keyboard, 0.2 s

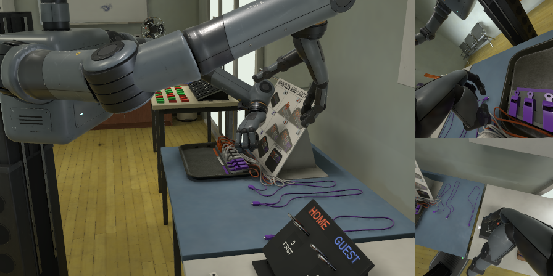R 146 172 825, -57 75 35, 80 61 0, 96, tips 17 -13 122, 29 106 123, 6 107 125, -18 107 121. L 133 471 1335, 11 97 -21, 55 11 82, 8, tips 17 -29 108, 25 -64 109, 6 -44 75, -13 -41 67. Base. Camera 558, 0 30 95, 100 1 0

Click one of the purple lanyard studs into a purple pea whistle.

L> d5 f12 s26 i12 e4 j9
